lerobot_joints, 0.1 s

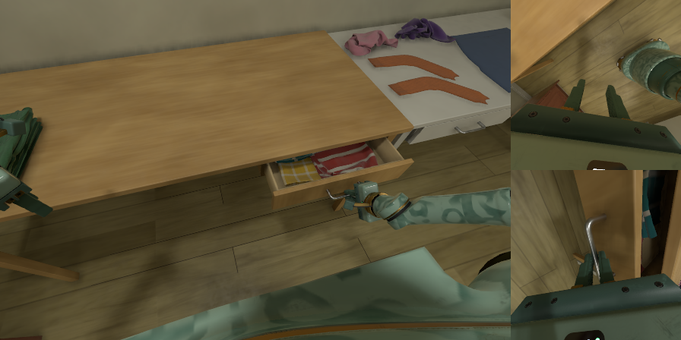R joints 31 68 -86 95 -15 -33 28, 379 -413 724, 64 0 -77, 77 1 64, 12. L joints 80 69 -81 112 116 -106 31, 418 351 992, 0 1 -100, -71 -71 0, 39. Torso joints 370. Base. Head -15 56. Camera 123 -18 1394, 54 -14 -83, -26 -97 0
{"right_j1.pos": 30.6, "right_j2.pos": 68.0, "right_j3.pos": -86.5, "right_j4.pos": 95.2, "right_j5.pos": -15.2, "right_j6.pos": -33.4, "right_j7.pos": 27.7, "right_grip.pos": 11, "left_j1.pos": 80.3, "left_j2.pos": 69.4, "left_j3.pos": -81.0, "left_j4.pos": 112.5, "left_j5.pos": 116.3, "left_j6.pos": -105.8, "left_j7.pos": 31.2, "left_grip.pos": 36, "t1.pos": 369.9, "forward.pos": 0.0, "left.pos": 0.0, "turn_left.pos": 0.0, "pan.pos": -15.0, "tilt.pos": 56.0}

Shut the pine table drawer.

{"right_j1.pos": 33.5, "right_j2.pos": 66.1, "right_j3.pos": -86.7, "right_j4.pos": 92.0, "right_j5.pos": -12.1, "right_j6.pos": -31.7, "right_j7.pos": 24.6, "right_grip.pos": 0, "left_j1.pos": 80.3, "left_j2.pos": 69.3, "left_j3.pos": -81.0, "left_j4.pos": 112.4, "left_j5.pos": 116.3, "left_j6.pos": -105.9, "left_j7.pos": 31.2, "left_grip.pos": 36, "t1.pos": 369.8, "forward.pos": -0.1, "left.pos": 0.0, "turn_left.pos": 0.0, "pan.pos": -15.0, "tilt.pos": 56.0}
